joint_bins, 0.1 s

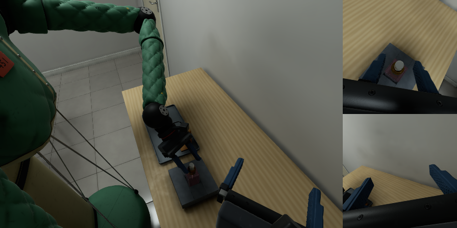R joints 3 15 39 127 79 -82 139, 606 -473 406, 79 58 -19, 60 -80 4, 110. L joints 73 15 -111 115 22 -47 -117, 540 -250 154, 31 -63 -71, -90 -43 -1, 55. Torso joints 889. Camera 421 -564 739, 17 69 -70, 93 -34 -11

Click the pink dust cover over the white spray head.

128 128 128 128 128 128 128 255 130 130 128 132 129 127 128 127 128
